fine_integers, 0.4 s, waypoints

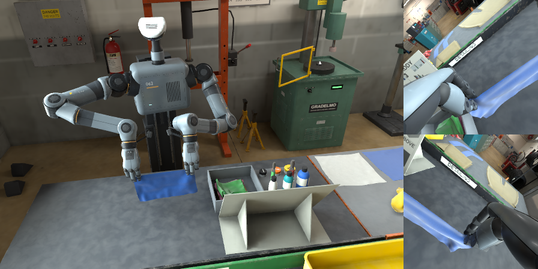R 463 -209 992, -12 2 -99, 98 -18 -12, 0, tips 16 36 124, 24 50 125, 6 50 124, -14 43 56. L 499 15 992, -12 3 -99, -98 17 12, 0, tips 16 -37 124, 24 -51 125, 6 -49 125, -14 -43 56. Base. Camera 1518 -222 1782, -83 25 -50, 30 95 -4
46250,-20923,99240,-23398,-19454,1187,0,1617,3616,12433,2373,5009,12482,560,5008,12440,-1360,4322,5620,49930,1484,99226,19652,-23475,-1503,0,1556,-3676,12418,2381,-5106,12512,560,-4947,12479,-1361,-4332,5610,0,0,0

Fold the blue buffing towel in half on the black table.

42820,-20315,97774,-21807,-18133,3471,12,2030,6645,11152,2273,3409,11778,560,3791,11765,-1340,4328,5614,46538,2105,97866,18432,-22022,-4269,0,2011,-6605,11144,2287,-3720,11959,560,-3665,11775,-1339,-4271,5645,-2,0,-2
